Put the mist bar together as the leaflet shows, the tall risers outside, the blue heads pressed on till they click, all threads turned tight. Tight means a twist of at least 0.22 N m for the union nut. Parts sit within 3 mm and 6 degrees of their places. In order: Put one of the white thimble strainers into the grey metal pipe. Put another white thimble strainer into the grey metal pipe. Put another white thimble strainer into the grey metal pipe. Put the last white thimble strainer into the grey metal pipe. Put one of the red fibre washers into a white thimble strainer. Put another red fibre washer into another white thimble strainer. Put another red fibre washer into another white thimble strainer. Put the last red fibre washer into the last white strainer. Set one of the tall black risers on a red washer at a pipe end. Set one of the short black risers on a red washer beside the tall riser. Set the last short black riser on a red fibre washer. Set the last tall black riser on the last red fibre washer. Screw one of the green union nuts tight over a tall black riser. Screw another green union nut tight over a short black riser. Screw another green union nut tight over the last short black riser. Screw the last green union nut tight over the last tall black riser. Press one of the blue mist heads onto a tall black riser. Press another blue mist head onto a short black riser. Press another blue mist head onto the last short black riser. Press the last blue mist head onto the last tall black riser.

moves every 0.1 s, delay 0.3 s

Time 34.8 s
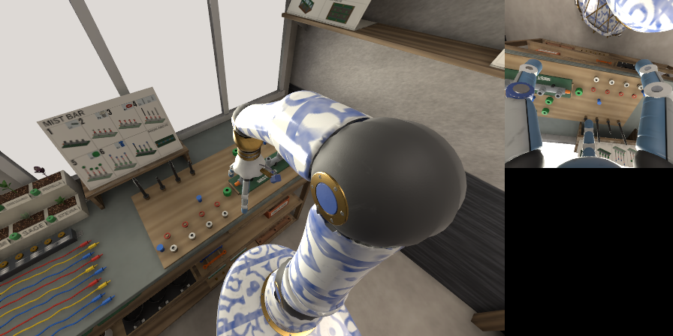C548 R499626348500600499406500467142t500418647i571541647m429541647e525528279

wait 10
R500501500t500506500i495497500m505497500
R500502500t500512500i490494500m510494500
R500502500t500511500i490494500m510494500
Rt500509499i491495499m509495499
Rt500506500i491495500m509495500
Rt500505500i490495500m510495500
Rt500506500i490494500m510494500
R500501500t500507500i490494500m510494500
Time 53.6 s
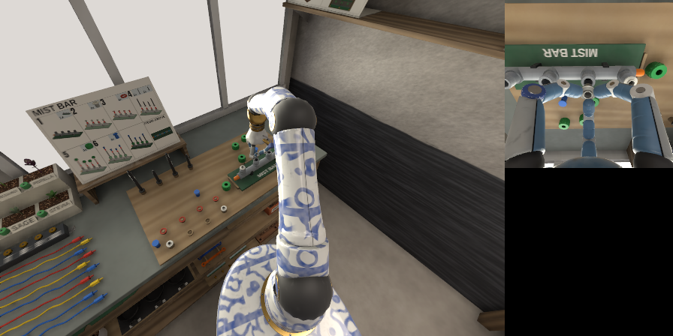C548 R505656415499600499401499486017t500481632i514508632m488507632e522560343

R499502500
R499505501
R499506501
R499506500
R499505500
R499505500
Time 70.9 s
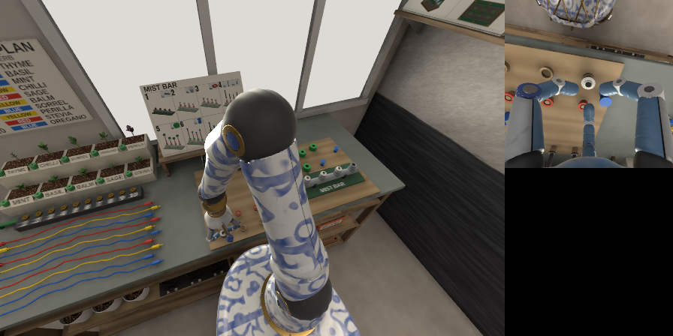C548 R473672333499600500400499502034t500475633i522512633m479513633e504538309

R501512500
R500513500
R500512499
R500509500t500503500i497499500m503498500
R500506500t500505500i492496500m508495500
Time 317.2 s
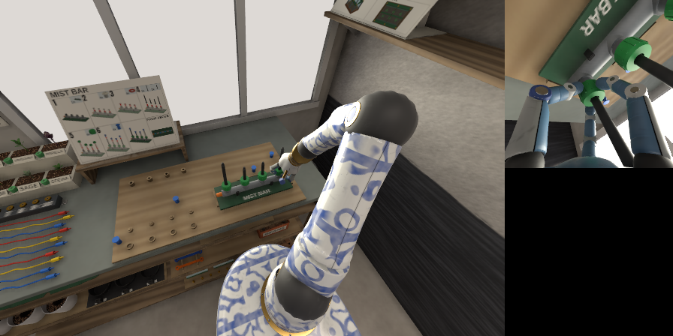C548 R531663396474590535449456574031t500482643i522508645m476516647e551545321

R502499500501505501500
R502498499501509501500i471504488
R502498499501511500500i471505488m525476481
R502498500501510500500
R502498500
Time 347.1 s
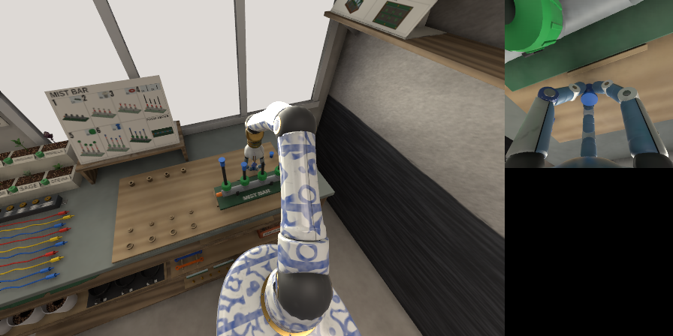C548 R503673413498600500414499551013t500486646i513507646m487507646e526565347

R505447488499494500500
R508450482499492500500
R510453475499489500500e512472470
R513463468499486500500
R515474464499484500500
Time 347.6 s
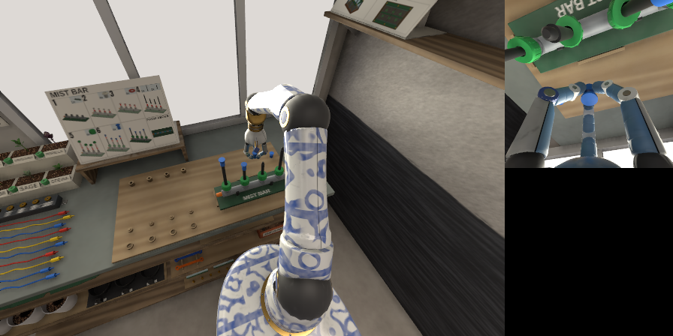C548 R504647409499600500411499545013t500486646i513507646m487507646e529551335

R514486466499485500500
R511495474499489500500
R505500487499494500500
hold
hold
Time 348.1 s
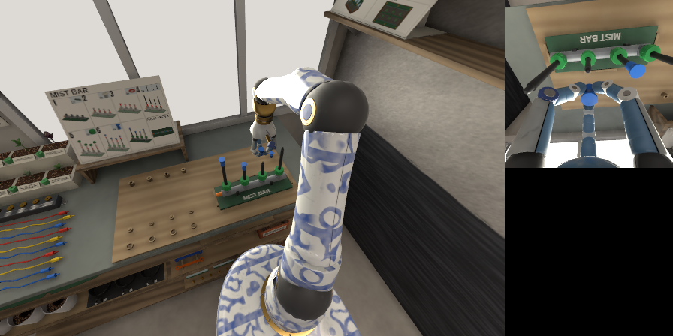C548 R511633393499600500402499522013t500486646i513507646m487507646e533539319

hold
R500504500500500500500
R499508501501500500500
R499511501
R500511501501500500500
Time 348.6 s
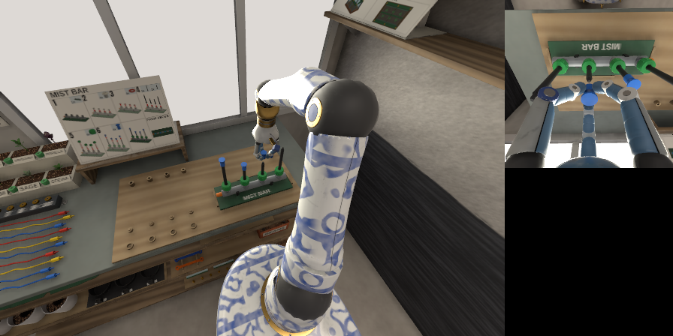C548 R512633391499600500402499519013t500486646i513507646m487507646e533539319

R500510500
R500509500
R500508500
R500507500
R500504500
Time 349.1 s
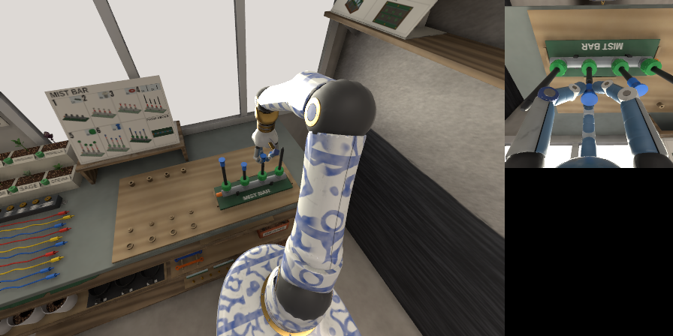C548 R511638391499600501402499519013t500486646i513507646m487507646e533540321

hold
hold
R500501500t500510495i486493492m513493493
R500502500t500517490i477487484m522488485
R500503500t500523485i470483476m529484477
R500505500t500523485m529484477
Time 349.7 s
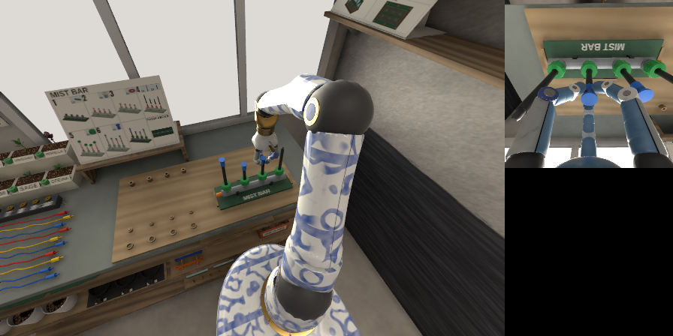C548 R511641392499600501402499519013t500486646i513507646m487507646e534541321

R500506500t500522486i470483476
R500506500
R500506499m528485479
R500507500
R500508500
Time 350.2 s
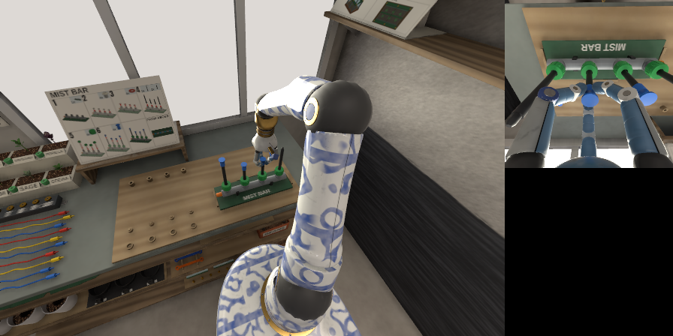C548 R511643392499600501402499519010t500488645i512507645m488506645e534541322

R500508500
Ri471483477m529485478
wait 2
R499505500t500511494i484490491m516492491
R499502500t500499500i499500500m501500500
R500502500i501500500m499500500
Rt500499500i501501500m499501500
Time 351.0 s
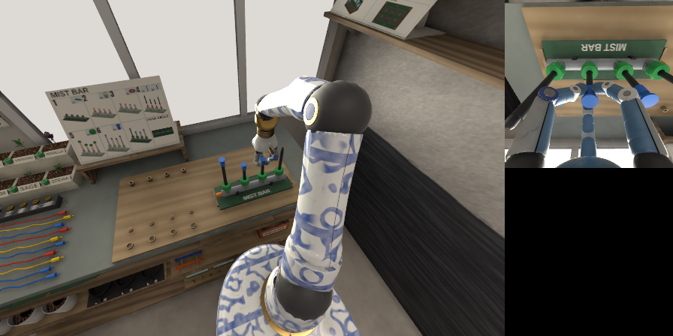C548 R512643392499600501402498519010t500488644i512507645m488505645e534541323

Rt500499500i501501500m499501500
Rt500498500i501501500m498501500
Rt500497500i502502500m498502500
hold
Rt500497500i502501500m498502500
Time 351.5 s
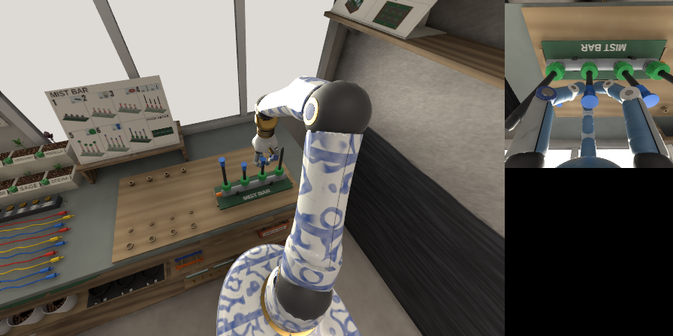C548 R512644391499600501402499519016t500485645i514509646m485507645e534541322

R500499500t500496501i504501501m497503501
R500494500t500493501i506503501m495504501
R500489500t500494501m495504501
R500481500t500495501
R500476501i502501500
R500478510
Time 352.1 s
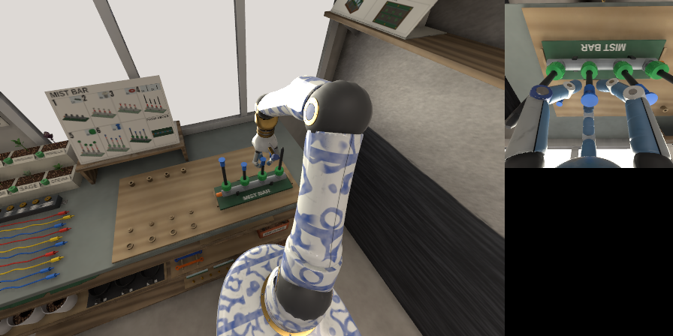C548 R512641391499600501402499519031t500477646i520512647m480512646e534541321

R500485520
R500497535
R502507546
R504516551
R506522551500500500500
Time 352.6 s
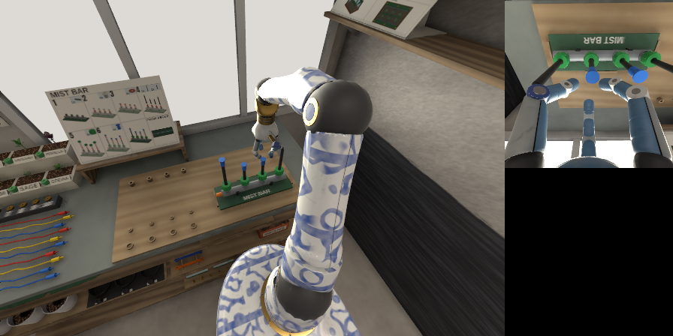C548 R512633400499600501402498519035t500474647i522513647m478513647e533543325

R508526548
R512531546
R515536541
R517540536501500500500
R520542528
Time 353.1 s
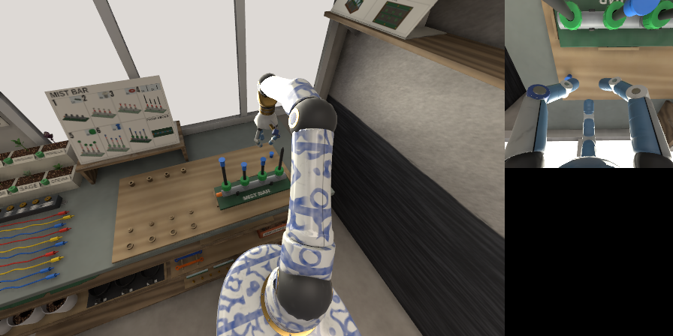C548 R515644425498600499402499519036t500474647i522513647m478513647e533565347

R521543519501500499500
R517536510
R512526504
R506514501
R502505500500500500500
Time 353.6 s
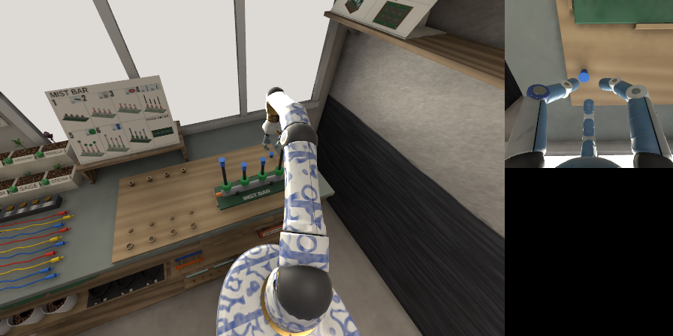C548 R525665437499600499402499519036t500474647i522513647m478513647e533588358

hold
hold
R499506501
R498512501
R498518501
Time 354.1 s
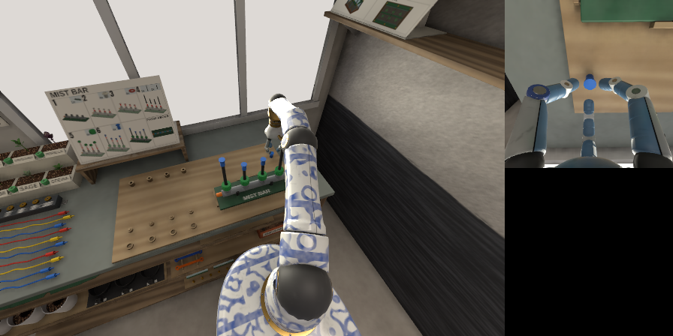C548 R526669437499600499402499519036t500474647i522513647m478513647e534590358

R499519500
R500517500
R500514499t500503500i498498500m502499500
R500510500t500505500i496497500m504498500
R501505500t500505500i496497500
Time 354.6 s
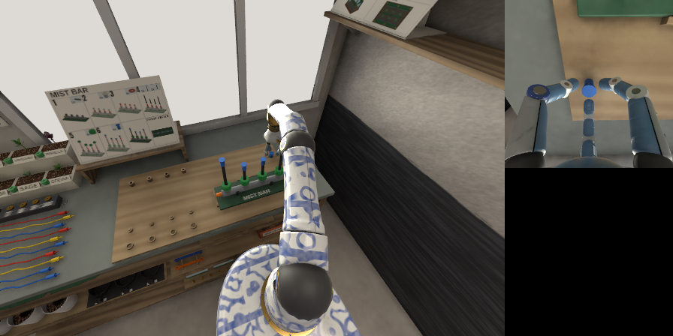C548 R526677438499600499402499519036t500474647i522513647m478513647e533594359

R500502500t500505500i495497500m504498500
Rt500505500i495498500m504497500
R500500500t500505500i495498500m504497500
Rt500505500i495497500m504497500
Rt500505500i495497500m505498500
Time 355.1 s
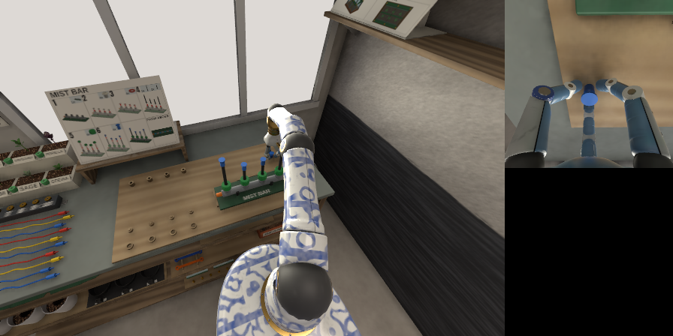C548 R526680438499600499402499519023t500481647i517510647m482510647e533595360

Rt500505500i495497500m505498500
Rt500502499i497498498m503498498
Rt500505497i492495495m507496496
Rt500508495i488493492m511493493
Rm511494494
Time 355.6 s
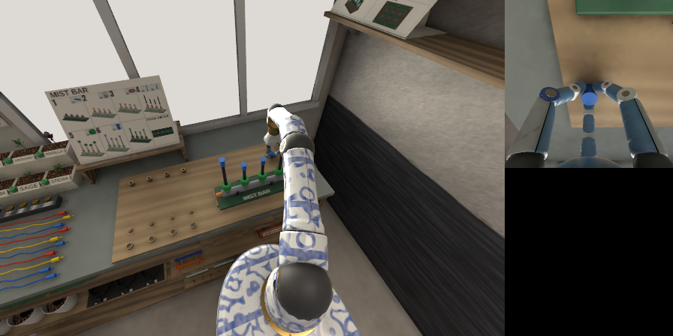C548 R526680438499600499402499519014t500486648i513508648m486508648e533595360

R500499500i490494494
R500494500
R500486500
R500477499
R500468497
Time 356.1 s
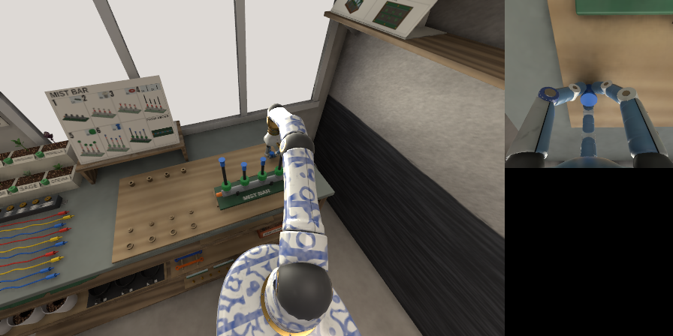C548 R526679438499600499402499519012t500487646i512507646m486507646e533595360

R501458491
R502449485
R503446479e510454479
R503448474e511453475
R504451469e510453471
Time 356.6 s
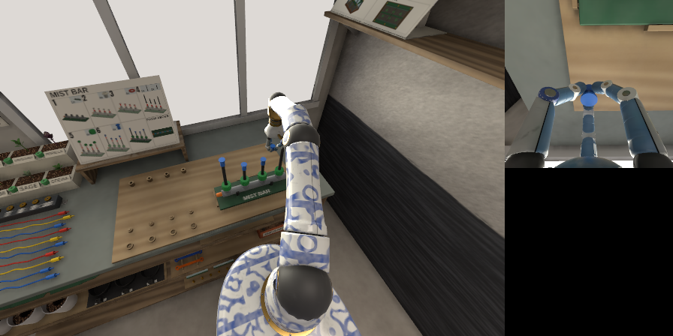C548 R526661434499600500402499519012t500487646i512507646m486507646e535581355

R504453465
R505456461
R505458458
R505462456
R505466457
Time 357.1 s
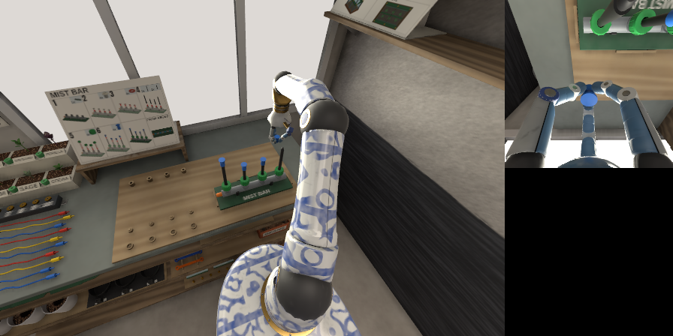C548 R528635418499600500402499519012t500487646i512507646m486507646e540556339

R504474464i490495495
R503483474
R502491486
hold
hold
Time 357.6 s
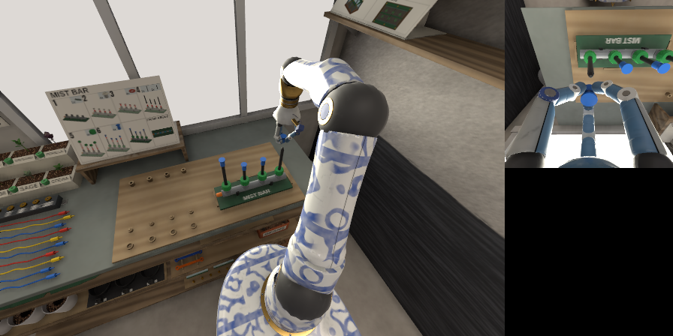C548 R530619398499600500402499518012t500487646i512507646m486507646e539540319

hold
R500504500499500499500
R500508501498500499500
R499511501
R499511500
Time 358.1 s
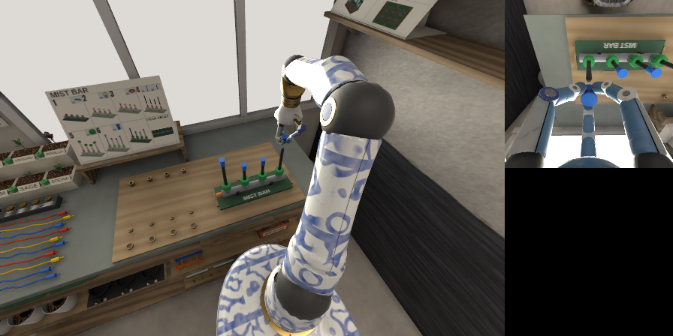C548 R531620398499600499402500518012t500487646i512507646m486507646e539540319

R500510499
R500510500
R500509500
R500507500
hold
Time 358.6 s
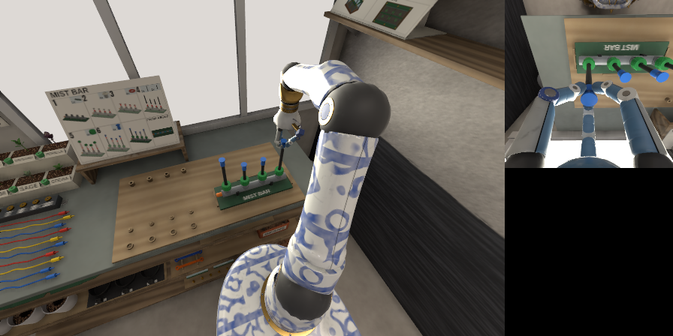C548 R530625398500600497402500518012t500487646i512507646m486507646e540541321

hold
R500500500
hold
Rt500510495i487494493m514493492
R500501500t500518490i477488485m524487484
R500502500t500524485i470484477m530483476
R500504500m530483476
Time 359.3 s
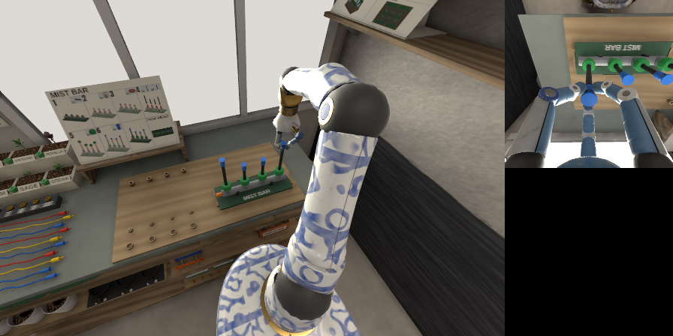C548 R530627398500600497402500518012t500487646i512507646m486507646e540542321

R500505500i471484477m531483476
R500506500
R500506500
R500506500
R500507500500500500500
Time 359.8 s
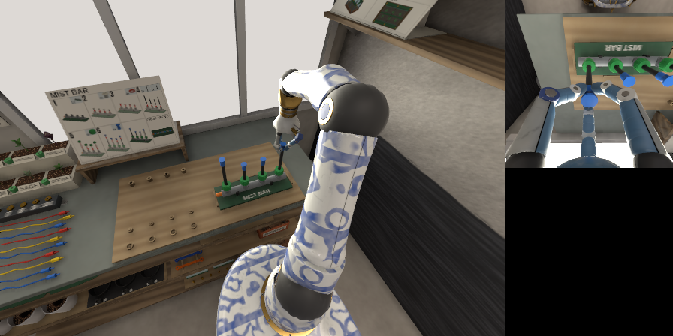C548 R530629398500600498402500518010t500488645i511506645m487507646e540542322

R500508500
R500509500
hold
R500508501i472484477m530483477
hold
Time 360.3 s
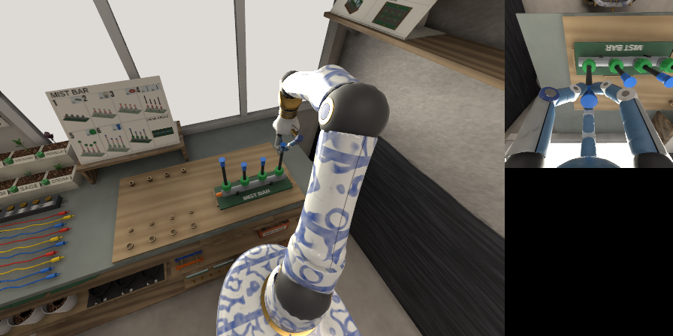C548 R530630398500600498402500518009t500488645i511506645m487507645e540542322

hold
R500505501t500512494i484491491m517491491
R500502501t500500499i500500501m501500500
Rt500499500m499500500
Rt500499500i501501500m499501500
Rt500499500i501501499m499501500
Rt500498500i501501499m498501500
R500500500t500494500i505504500m495503500
Rt500493500i506504500m496503500
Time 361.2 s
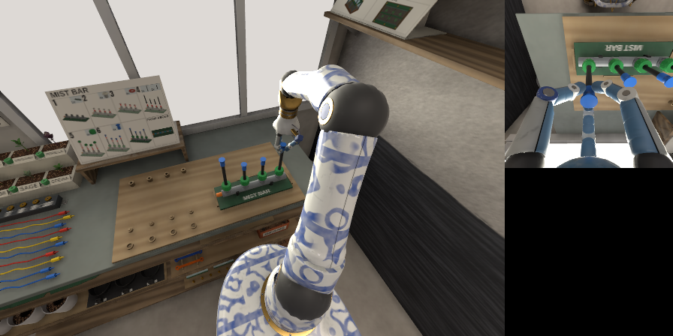C548 R530630398500600498402500518015t500486646i513507646m485508646e540542322

Rt500495501i505503501m498502501
R500499500t500496501i504502501m498502501
R500495500t500495501i504503501m497502501
R500489500t500497500i503502500
R500481500t500493500i506504500m493504500
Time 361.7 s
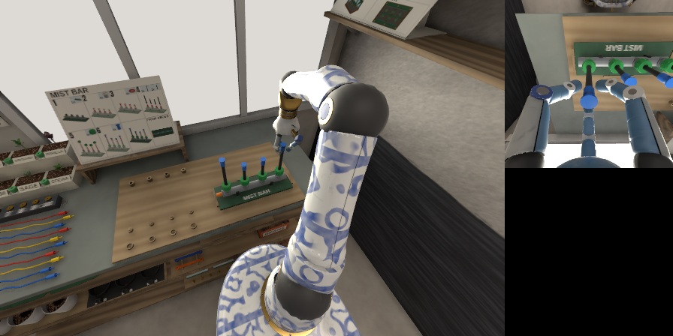C548 R530630398500600498402500518027t500478646i519511646m481511646e540542322

R500475498t500489500i510506500m489506500
R498474490t500488500i511506500m489506500
R496476479
R494476465500500500500
R493476455
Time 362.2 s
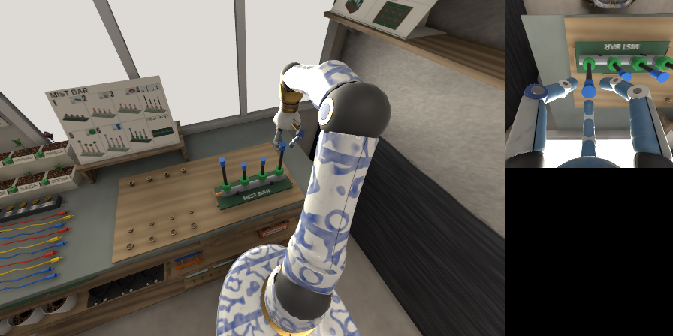C548 R530621397500600498402500518048t500467647i527516647m472516647e539539318

R493477451500500501500
R492479452500500501500
R493484461
R496490472
R498495486
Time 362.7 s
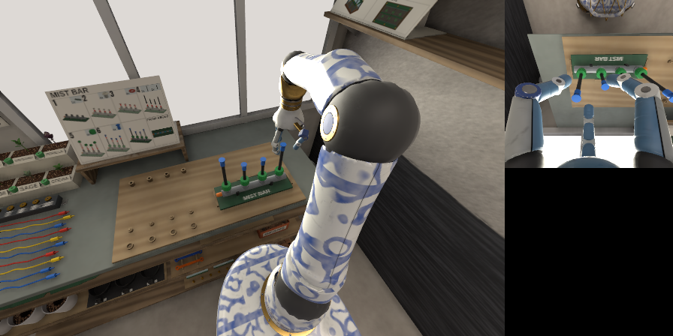C548 R527609377499600499402499518060t500462647i533519647m467519647e530530295

hold
hold
hold
hold
hold
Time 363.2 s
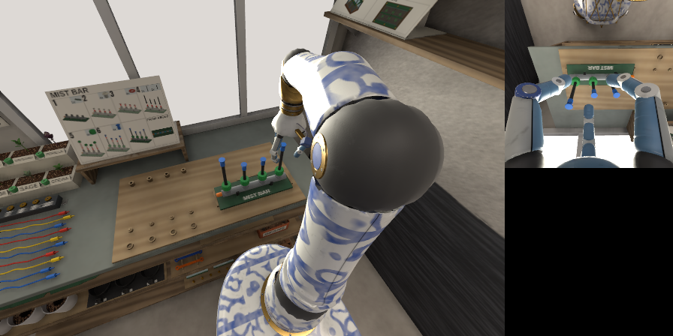C548 R525605367499600499402499518060t500462647i533519647m467519647e527528287

hold
hold
hold
hold
hold
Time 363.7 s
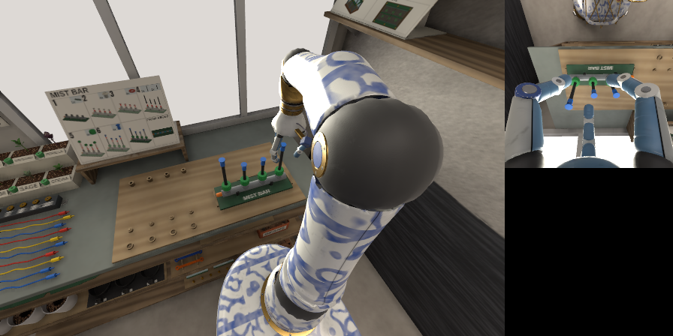C548 R525605367499600499402499518060t500462647i533519647m467519647e527528287

hold
hold
hold
hold
hold
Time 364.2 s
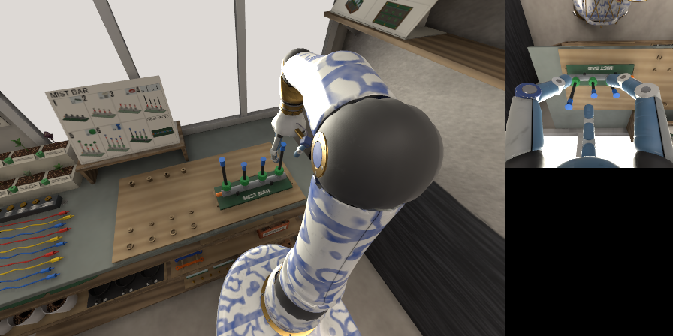C548 R525605367499600499402499518060t500462647i533519647m467519647e527528287

done
